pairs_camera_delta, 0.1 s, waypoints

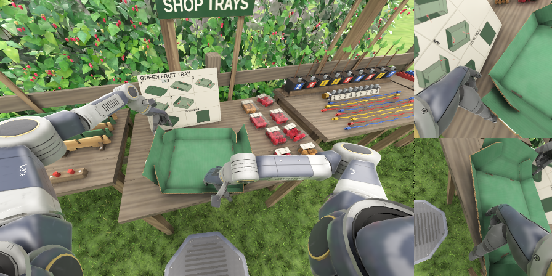R 40 211 551, 19 75 63, -77 -29 57, 71, tips 15 -12 123, 13 104 124, 6 44 74, -10 40 66, -22 39 59. L -225 -45 714, 10 86 50, -47 49 -74, 72, tips 15 12 123, 16 -106 124, 6 -43 74, -10 -40 66, -22 -39 60. Base. Head -6 49. Camera 581, 0 -66 -75

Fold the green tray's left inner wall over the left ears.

R: position x=+5 y=-2 z=+8 rotation rx=-1.3 ry=-2.8 rz=-7.3 grip=+1 thumb thumb_x=+1 thumb_y=+2 thumb_z=+1 index index_x=+3 index_y=+2 index_z=+0 ring ring_x=-1 ring_y=+0 ring_z=+0 little little_x=+0 little_y=+0 little_z=+1 | L: position x=+34 y=+5 z=+1 rotation rx=-1.9 ry=-0.1 rz=+6.8 grip=-1 thumb thumb_x=+0 thumb_y=+0 thumb_z=+0 index index_x=+0 index_y=+0 index_z=+0 middle middle_x=+0 middle_y=-1 middle_z=+0 ring ring_x=+0 ring_y=+0 ring_z=+0 little little_x=+1 little_y=+0 little_z=-1 | base forward=+0 left=+0 turn_left=+0.0 | head pan=-0.8 tilt=-0.6
